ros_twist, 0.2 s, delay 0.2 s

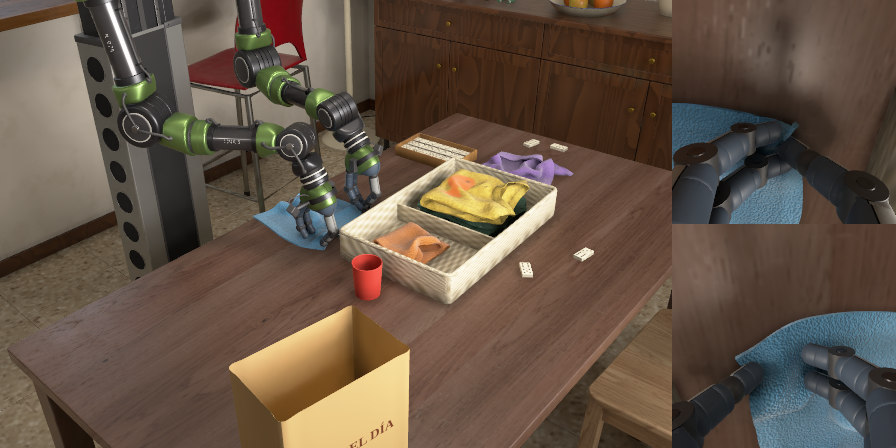R 483 -64 23, -20 10 -98, -97 11 21, 28, tips 0 -24 145, 12 22 147, -12 22 147. L 501 106 30, 0 0 -100, 100 -6 0, 0, tips 0 4 144, 12 -10 146, -12 0 143. Base. Camera 1334 -1145 864, -51 69 -51, 82 57 -4

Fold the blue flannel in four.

right_twist: {linear: {x: -0.001, y: 0.007, z: -0.002}, angular: {x: -0.09, y: -0.09, z: -0.22}}
right_gripper: {position: 0.030}
right_thumb: {thumb_x: 0.000, thumb_y: 0.000, thumb_z: 0.000}
right_index: {index_x: 0.000, index_y: 0.000, index_z: 0.000}
right_middle: {middle_x: 0.000, middle_y: 0.000, middle_z: 0.000}
left_twist: {linear: {x: 0.009, y: 0.036, z: 0.000}, angular: {x: -0.01, y: 0.01, z: 0.06}}
left_gripper: {position: 0.000}
left_thumb: {thumb_x: 0.000, thumb_y: 0.000, thumb_z: 0.000}
left_index: {index_x: 0.000, index_y: 0.000, index_z: 0.000}
left_middle: {middle_x: 0.000, middle_y: 0.000, middle_z: 0.000}
cmd_vel: {linear: {x: 0.000, y: 0.000}, angular: {z: 0.00}}
